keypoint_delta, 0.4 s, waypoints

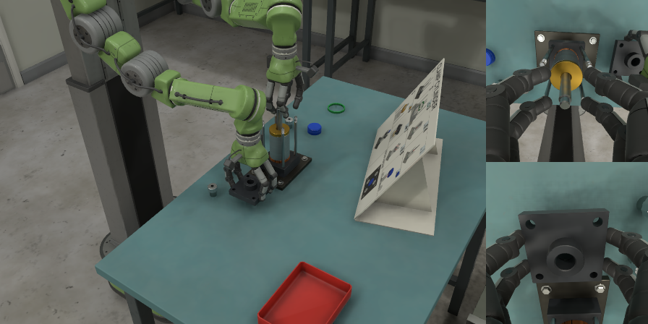R -26 887 1054, -1 100 1, -81 -1 59, 77, tips 18 -49 147, 18 45 147, -18 45 146, -18 -48 146. L 71 719 1169, 0 100 1, -58 1 -82, 33, tips 19 24 147, 18 -25 146, -18 -24 146, -18 24 146. Base. Camera 935, -3 61 79, 100 5 0

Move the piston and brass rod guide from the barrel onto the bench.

R499530500490499506514501489t500525497i500457489m500458489r500546488 L500522502510499510492500484t500491500i500508500m500508500r500492500 B500500500
